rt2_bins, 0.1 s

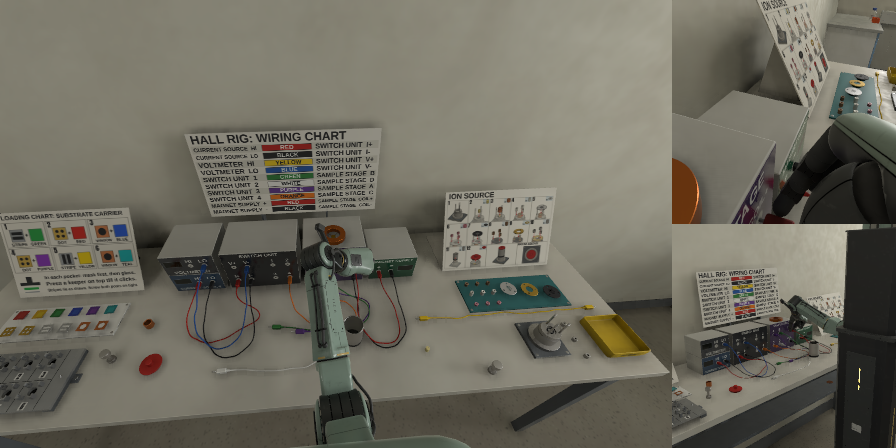R 141 675 128, -2 50 -87, 100 3 -1, 3, tips 17 41 147, 21 72 149, 8 54 76, -13 52 68. Base. Head 86 42. Camera 36 84 840, 5 74 -67, 100 -7 0

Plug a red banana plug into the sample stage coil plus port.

0 128 126 127 133 128 123 236 128 128 128 128 128 128 128 128 128 128 128 128 128 128 128 128 128
